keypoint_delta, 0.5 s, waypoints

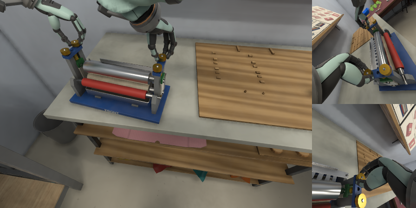R 15 227 351, 6 100 -3, 73 -2 69, 15, tips 15 27 104, 18 56 105, 3 54 105. L -253 227 431, 1 100 0, -97 1 -24, 15, tips 19 -25 104, 18 -55 105, 3 -51 103. Base. Head 0 34. Camera 402, 0 78 62, 100 0 0

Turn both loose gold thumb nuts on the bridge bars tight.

R502500500509499513491499488t499518492i499487496m501494498 L502500500514499507486500494t493481492i499516494m501503498 B500500500
